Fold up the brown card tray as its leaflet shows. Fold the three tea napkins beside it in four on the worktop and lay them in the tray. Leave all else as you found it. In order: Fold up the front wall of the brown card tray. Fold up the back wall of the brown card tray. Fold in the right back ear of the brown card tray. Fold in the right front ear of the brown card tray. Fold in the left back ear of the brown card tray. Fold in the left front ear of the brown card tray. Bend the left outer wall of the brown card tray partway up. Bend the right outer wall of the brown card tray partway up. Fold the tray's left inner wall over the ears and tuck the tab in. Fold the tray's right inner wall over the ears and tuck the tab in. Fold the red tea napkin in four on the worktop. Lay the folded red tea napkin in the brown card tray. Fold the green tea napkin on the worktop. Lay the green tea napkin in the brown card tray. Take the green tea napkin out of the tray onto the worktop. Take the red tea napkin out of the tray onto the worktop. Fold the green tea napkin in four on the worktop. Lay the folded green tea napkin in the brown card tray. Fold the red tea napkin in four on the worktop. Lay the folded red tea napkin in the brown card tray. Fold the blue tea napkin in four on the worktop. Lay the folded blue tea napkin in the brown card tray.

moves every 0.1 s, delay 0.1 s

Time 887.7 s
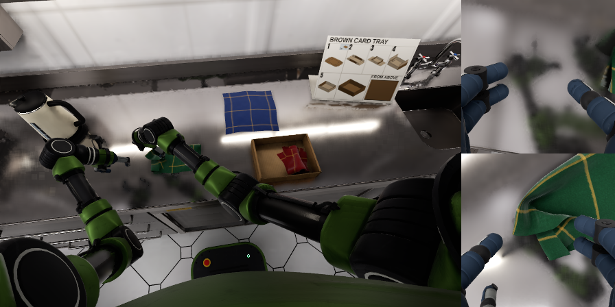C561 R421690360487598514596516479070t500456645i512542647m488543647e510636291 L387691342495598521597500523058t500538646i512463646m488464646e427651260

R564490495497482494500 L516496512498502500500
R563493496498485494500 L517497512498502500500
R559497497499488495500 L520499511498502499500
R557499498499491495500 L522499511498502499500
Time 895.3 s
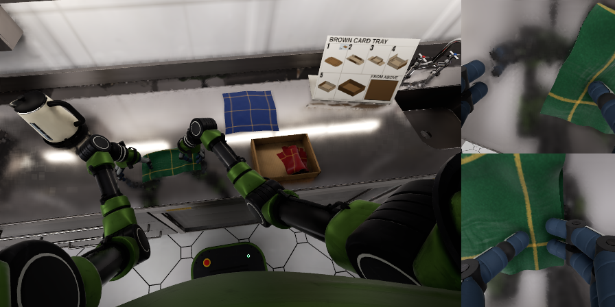C561 R460708358501600500599499514016t500483645i512516646m488516647e528645290 L399706342491599495589511544100t500559646i512442647m488442647e432652261

Rt500500501i500501501 L483499491
L484499492
Rm500503501 L485499493
L486499494
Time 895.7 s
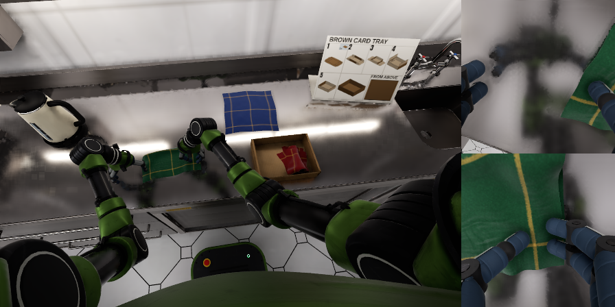C561 R460708358501600500599499514016t500483646i512516647m488516647e528645290 L394706339491599495589511544100t500559646i512442647m488442647e430652261

Rt500499500i500501500 L486499495
L487499495
Rm500502500 L488499496
L491499497
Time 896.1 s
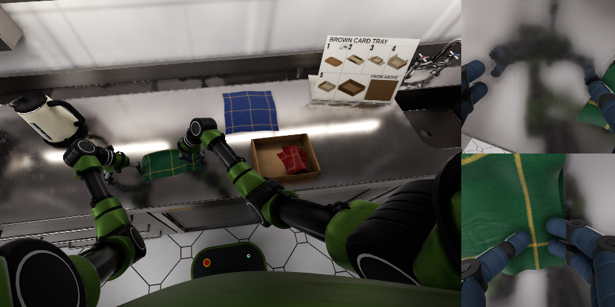C561 R460708358501600500599499514016t500483646i512516647m488516647e528645290 L389706337491599495589511544100t500559646i512442647m488442647e428652261

hold
Rt500499500 L499499499
hold
Rm500501501
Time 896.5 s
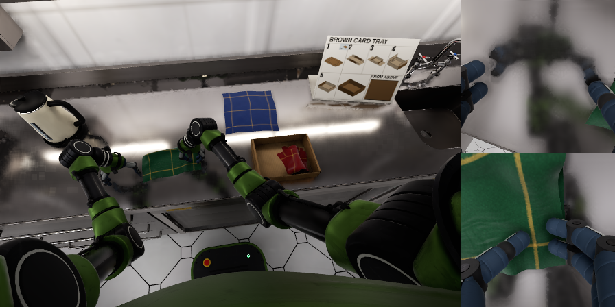C561 R460708358501600500599499514017t500483645i512516647m488516646e528645290 L387706337490599495589511544100t500559646i512442647m488442647e427651262

hold
R501501498t500494500i500505500m500506501 L501498499t500496500i500504500m500503500
R502497498t500484500i500516500m500516501 L502493500502501500500t500488500i500512500m500511500
R502493498t500475499i500525499m500526499 L502488500503502500500t500488500m500511500
R502489498t500478499i500523499m500526499 L504483502505504500500t500489500i500512500m500511500
R502485499t500492500i500509500m500514499 L505479503505505499500t500488500i500512500m500511500
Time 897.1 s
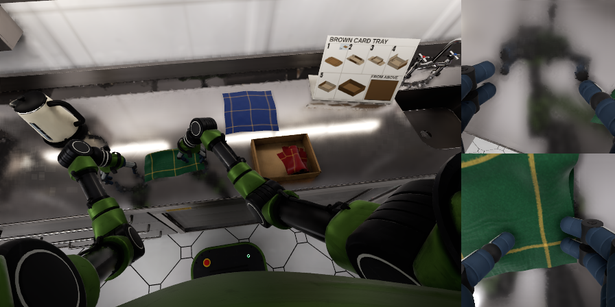C561 R460707357501600500599499514053t500464645i512534646m488534647e528645290 L387705337490599497590510543079t500548646i512452647m488452647e428651261

R502483499t500502500i500499500m500499500 L507478506505506499500t500499500i500501500m500501500
R501482499500499500500m500494501 L509477509505506499500t500491499i500506499m500507499
R501481499t500503500 L513478512504507498500t500497500i500503500m500503500
R500481500m500497500 L516480515503507498500t500496500i500505500m500505500
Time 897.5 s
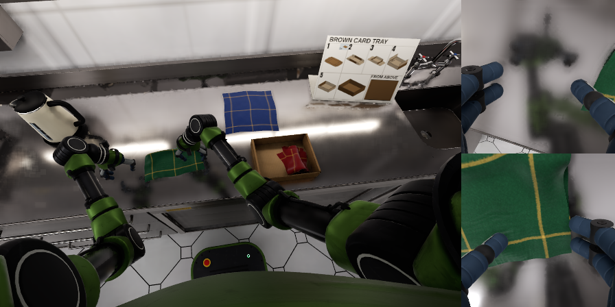C561 R460702357501600500599499515059t500462645i512537646m488538647e528645289 L389698339491600503592507538062t500539645i512460646m488460646e428651261

R499481502500499501500 L521482520502507497500t500493499i500505500m500505500
R497482503500498501500 L526483523501507497500t500482496i500513498m500513498
R495483505500497500500 L530485527501506497500t500501500i500501500m500501500
R493484506500497500500 L533487529500506497500
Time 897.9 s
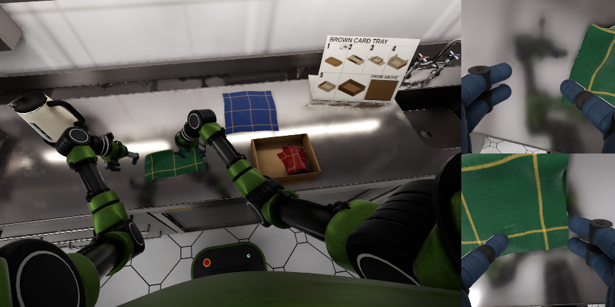C561 R460697358500600500599500516057t500462645i512537646m488536647e528645290 L395693345495600506595503531041t500527643i512469646m488469646e428651264

R493486506500497500500 L534491529500505498500m500495501
R493488506500497500500 L533493529500504498500
R493490506500497500500 L532494527500503498500
R494493505500497500500 L529496524500503498500
